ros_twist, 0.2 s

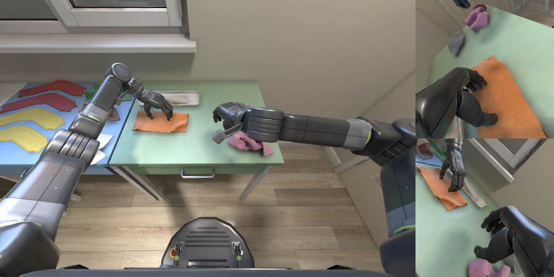R 475 -47 881, 24 12 -96, 88 40 26, 41, tips 15 19 124, 21 75 125, 4 75 125, -12 75 122, -28 77 109. L 603 224 789, 1 1 -100, 4 100 1, 65, tips 15 -7 125, 21 -87 126, 4 -87 126, -12 -88 121, -27 -87 110. Base. Head 0 48. Camera 130 0 1290, 58 0 -82, 0 -100 0

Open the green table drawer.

right_twist: {linear: {x: 0.000, y: 0.000, z: 0.000}, angular: {x: 0.00, y: 0.00, z: 0.00}}
right_gripper: {position: 0.040}
right_thumb: {thumb_x: 0.000, thumb_y: 0.000, thumb_z: 0.000}
right_index: {index_x: 0.000, index_y: 0.000, index_z: 0.000}
right_middle: {middle_x: 0.000, middle_y: 0.000, middle_z: 0.000}
right_ring: {ring_x: 0.000, ring_y: 0.000, ring_z: 0.000}
right_little: {little_x: 0.000, little_y: 0.000, little_z: 0.000}
left_twist: {linear: {x: 0.001, y: -0.002, z: -0.007}, angular: {x: 0.00, y: 0.00, z: 0.00}}
left_gripper: {position: 0.066}
left_thumb: {thumb_x: 0.000, thumb_y: 0.000, thumb_z: 0.000}
left_index: {index_x: 0.000, index_y: 0.000, index_z: 0.000}
left_middle: {middle_x: 0.000, middle_y: 0.000, middle_z: 0.000}
left_ring: {ring_x: 0.000, ring_y: 0.000, ring_z: 0.000}
left_little: {little_x: 0.000, little_y: 0.000, little_z: 0.000}
cmd_vel: {linear: {x: 0.000, y: 0.000}, angular: {z: 0.00}}
head: {pan: 0.00, tilt: 0.00}
